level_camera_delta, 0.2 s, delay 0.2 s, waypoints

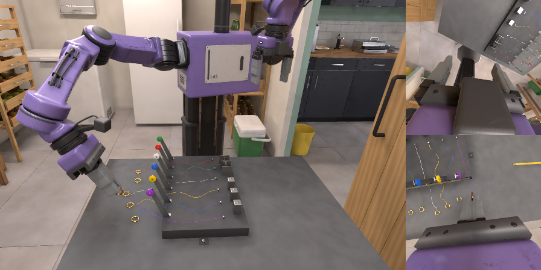R -193 368 460, 53 85 -4, 6 -8 -99, 3. L 210 195 782, 0 100 0, -93 0 -36, 94. Base. Camera 1376, 1 45 89, 100 -2 0

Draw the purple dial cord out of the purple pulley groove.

R484614497494502522497 L500500501 B500500500
